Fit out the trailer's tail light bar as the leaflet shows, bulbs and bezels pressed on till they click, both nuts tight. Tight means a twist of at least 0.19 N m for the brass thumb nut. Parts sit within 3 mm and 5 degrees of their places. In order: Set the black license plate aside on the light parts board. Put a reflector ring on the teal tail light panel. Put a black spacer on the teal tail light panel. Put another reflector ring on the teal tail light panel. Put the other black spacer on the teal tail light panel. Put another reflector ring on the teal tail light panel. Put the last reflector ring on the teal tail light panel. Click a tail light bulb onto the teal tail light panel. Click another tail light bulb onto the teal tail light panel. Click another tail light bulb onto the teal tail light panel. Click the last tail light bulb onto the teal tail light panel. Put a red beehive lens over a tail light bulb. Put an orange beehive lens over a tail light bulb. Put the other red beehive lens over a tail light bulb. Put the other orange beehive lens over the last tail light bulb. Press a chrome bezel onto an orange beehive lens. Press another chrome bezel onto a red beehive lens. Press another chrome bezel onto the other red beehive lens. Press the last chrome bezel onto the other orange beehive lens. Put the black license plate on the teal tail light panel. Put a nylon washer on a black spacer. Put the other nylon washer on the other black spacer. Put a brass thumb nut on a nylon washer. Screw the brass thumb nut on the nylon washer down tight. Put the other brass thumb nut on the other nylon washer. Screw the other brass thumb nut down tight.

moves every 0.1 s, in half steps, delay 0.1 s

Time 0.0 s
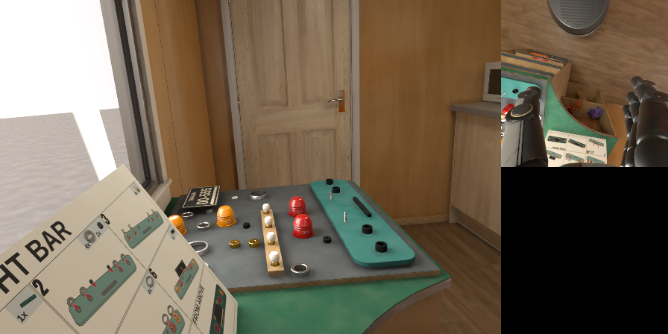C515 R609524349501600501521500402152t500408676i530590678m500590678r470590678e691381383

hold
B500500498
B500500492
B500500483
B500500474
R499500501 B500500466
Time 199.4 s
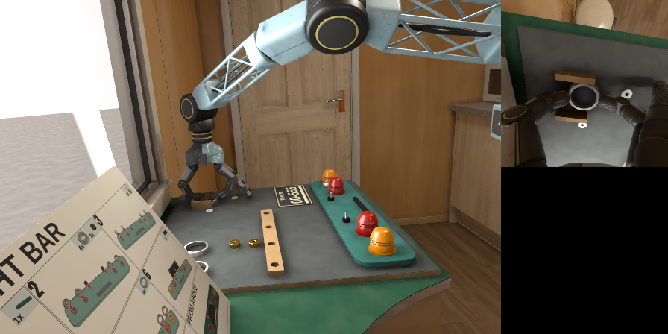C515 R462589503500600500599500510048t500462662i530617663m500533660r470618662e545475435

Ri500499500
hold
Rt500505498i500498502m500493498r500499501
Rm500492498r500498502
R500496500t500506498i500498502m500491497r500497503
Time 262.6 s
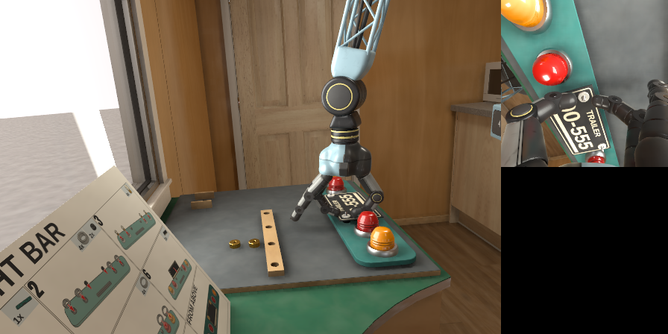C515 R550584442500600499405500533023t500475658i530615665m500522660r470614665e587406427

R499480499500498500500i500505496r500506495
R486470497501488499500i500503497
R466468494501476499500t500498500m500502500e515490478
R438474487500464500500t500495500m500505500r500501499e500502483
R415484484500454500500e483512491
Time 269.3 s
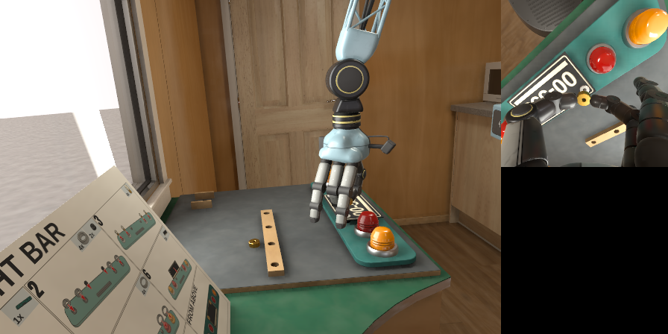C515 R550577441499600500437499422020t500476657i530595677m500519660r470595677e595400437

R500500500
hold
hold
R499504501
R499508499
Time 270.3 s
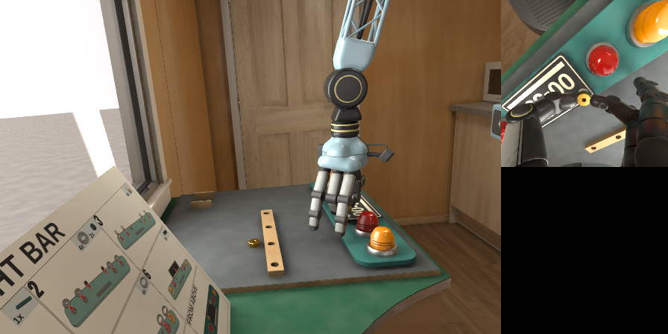C515 R550581441500600500437500422020t500476657i530595677m500519660r470595677e591403437

R500508500500506500500
R500504500500530500500
R500502500500558500500
R500502500499582501500
R500502500499592501500
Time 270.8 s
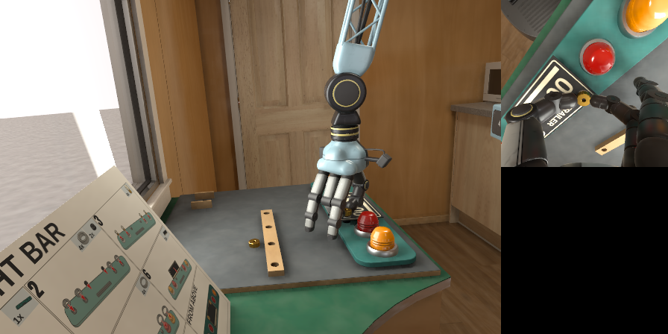C515 R549583441500600500422500437019t500476657i530595677m500519660r470595677e590405435

R500500500500584500500
R500500500499566499500
R500500500500538500500
hold
hold
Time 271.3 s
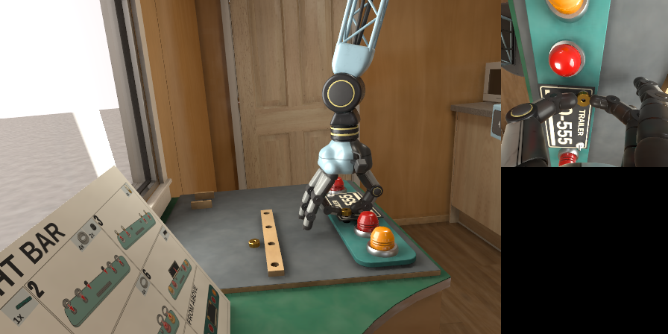C515 R549583441500600500400500498019t500476657i530595677m500518660r470595677e589405428

hold
Rt500502499m500496498
Rt500501500m500498500
Rt500499500m500501500
hold
Rt500499500m500501500
Rt500499500m500501500
Rt500496500m500503500
Rt500495500m500504500
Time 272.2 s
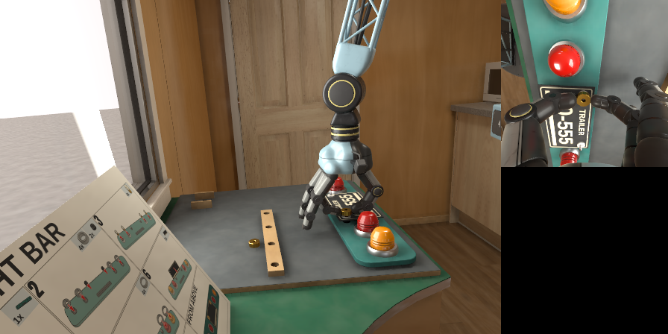C515 R549583441500600500400500498022t500475657i530595677m500520660r470595677e589405428

Rt500496500i500502499r500502499
Rt500499500i500516491m500503500r500516491
Rt500501501i500519489m500502500r500517491
Ri500519488r500516490
Ri500515489r500516489
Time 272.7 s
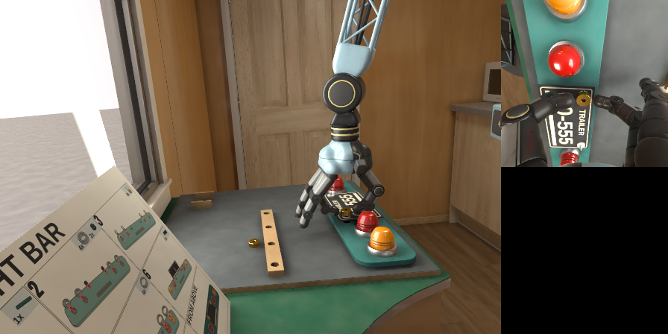C515 R549583441500600500400500498030t500471657i530607670m500525660r470607670e589405428

Ri500511491r500513490
Ri500508494
R500502500r500504497
R499504501i500502498
R499504501
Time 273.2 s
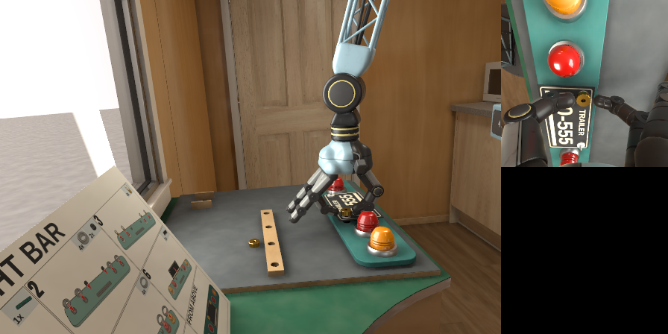C515 R549583441500600500400500498030t500472658i530624657m500525660r470623659e589405428

Ri500501499
Ri500503497
Ri500503497
Ri500504496
hold
R503500497i500505496
R516500482
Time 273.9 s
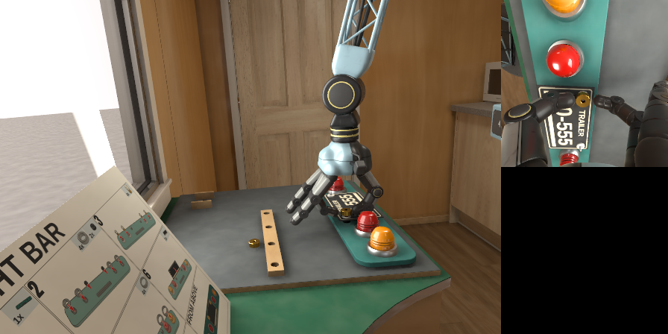C515 R549583441500600500400500498030t500472658i530621660m500525660r470624657e588406428

R526500472
R517500495
R502500528
R499500548
R502500548
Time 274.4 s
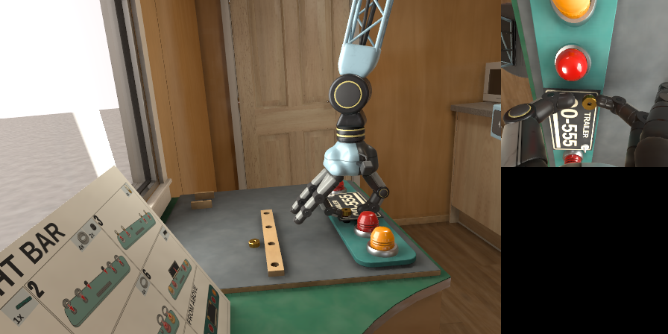C515 R552583441499600501400499498033t500472658i530625657m500528661r470624657e589405428

R480500531m500496499
R452500510m500498499
R462502484
R492500460e496502465
R502498448m500501500e502498456
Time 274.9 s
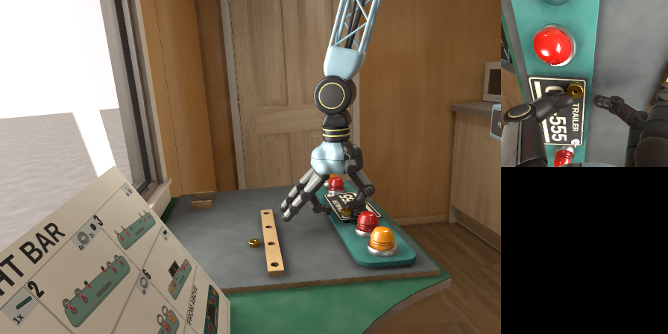C515 R546584445500600500400500498031t500471658i530625657m500525660r470624657e587407431

R497500445t500503499
R518502466t500505498
R545500495t500506497
R538498525t500502499
R511498540
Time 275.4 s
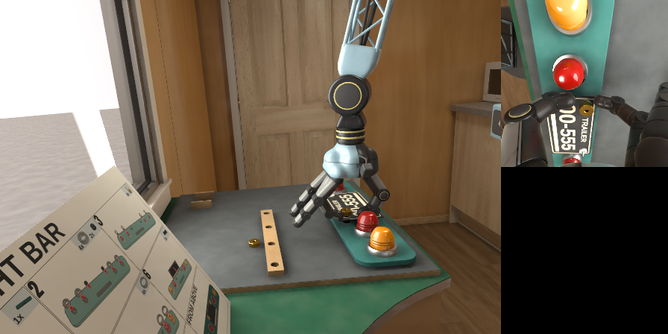C515 R552583437499600500400499498030t500473657i530625657m500526660r470624657e589405425

R501502547t500499501m500498500
R502502548
R478500532m500496499
R452500510
R464500482m500499500
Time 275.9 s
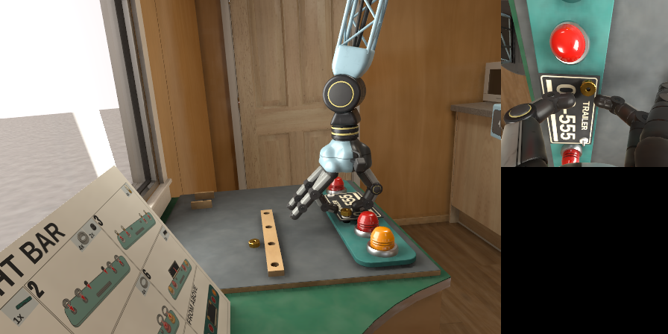C515 R549583447500600500400500498030t500472658i530625657m500526660r470624657e588405432

R492500460
R502498448500500500500
R497500445t500503499
R516500465t500505498
R545500495t500505498
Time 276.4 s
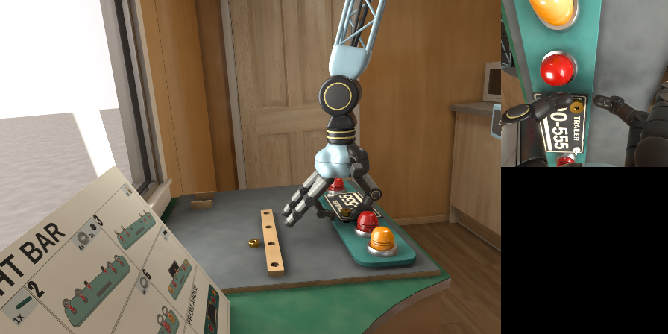C515 R547584436500600500400500498032t500470659i530625657m500525660r470624657e587406425

R539498523
R511500540t500501500
R501502547t500499500
R503502547t500499500m500497498
R478500532m500496498
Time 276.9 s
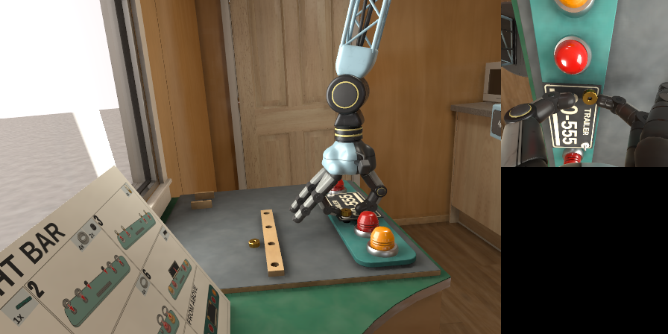C515 R552583444500600500400500498032t500473658i530625657m500528661r470624657e589405430

R452500510
R464500482m500499500
R492500460m500501500
R502498448
R497500445e502500456
